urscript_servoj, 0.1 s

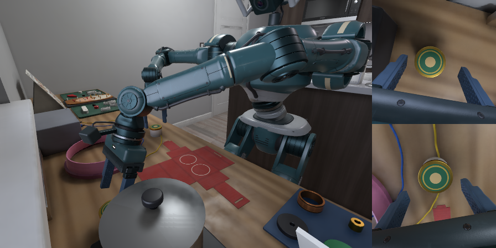R joints 92 78 -105 124 -97 80 -41, 349 -325 847, 0 0 -100, -100 3 0, 85. L joints 95 -7 -122 43 -83 57 -127, 661 -9 856, 41 2 -91, 0 -100 -3, 84. Torso joints 339. Base. Camera 744 344 1147, -60 -70 -38, -75 66 -3
servoj([1.6130, 1.3560, -1.8318, 2.1719, -1.6888, 1.3876, -0.7193]) # right
rq_move(59) # right
servoj([1.6537, -0.1252, -2.1364, 0.7461, -1.4441, 0.9908, -2.2217]) # left
rq_move(60) # left
set_torso([0.339])
set_base([0.000, 0.000, 0.0000])

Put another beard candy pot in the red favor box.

servoj([1.6131, 1.3563, -1.8318, 2.1730, -1.6889, 1.3875, -0.7187]) # right
servoj([1.6110, -0.1571, -2.1328, 0.6393, -1.4482, 0.9700, -2.2680]) # left
